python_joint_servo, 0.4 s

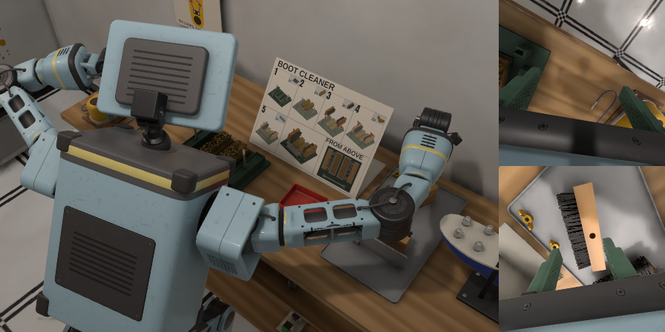R joints 138 68 -98 69 -86 96 39, 538 -574 881, 1 2 -100, -62 -78 -2, 57. L joints 152 68 -93 134 -66 99 -112, 358 281 947, -1 0 -100, 0 100 0, 110. Torso joints 290. Base. Camera -525 -587 1955, 62 31 -72, 43 -90 -3
right.servo_j([2.406, 1.191, -1.712, 1.203, -1.502, 1.667, 0.679])
right.gripper.move(0.057)
left.servo_j([2.661, 1.183, -1.630, 2.336, -1.155, 1.729, -1.961])
left.gripper.move(0.110)
torso.move(0.290)
base.move(0.000, 0.000, 0.000)

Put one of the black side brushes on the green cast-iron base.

right.servo_j([2.384, 1.128, -1.709, 1.051, -1.510, 1.652, 0.597])
